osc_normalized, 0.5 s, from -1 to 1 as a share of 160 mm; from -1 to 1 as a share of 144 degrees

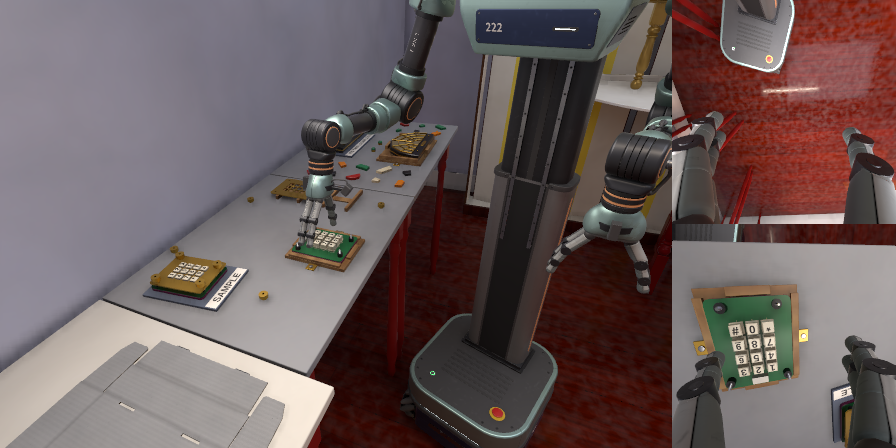R 447 -309 84, 19 6 -98, 93 30 20, 126, tips 0 -76 146, 12 74 147, -12 74 147. L 263 250 115, 0 0 -100, -21 98 0, 126, tips 0 75 145, 12 -74 147, -12 -74 147. Base. Camera 1011 319 621, -60 -60 -53, -68 73 -6

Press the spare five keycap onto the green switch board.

[0.208, -0.039, 0.053, 0.025, -0.076, 0.000, -1.00, 0.000, 0.000, 0.000, 0.000, 0.000, 0.000, 0.000, 0.000, 0.000, 0.000, 0.000, 0.000, 0.000, 0.000, 0.000, -1.00, 0.000, 0.000, 0.000, 0.000, 0.000, 0.000, 0.000, 0.000, 0.000, 0.000, 0.000, 0.000]
